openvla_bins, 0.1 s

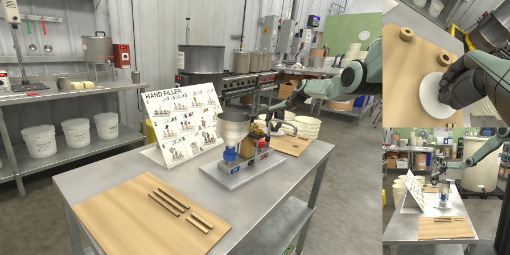R 440 2 1147, -2 93 36, -49 -32 81, 12, tips 20 41 149, 31 73 150, 8 72 151, -13 48 73. Base. Camera 437, 3 -93 -36

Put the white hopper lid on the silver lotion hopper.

128 126 127 128 128 128 0 128 128 128 128 128 128 128 128 128 128 128 128 128 128 128
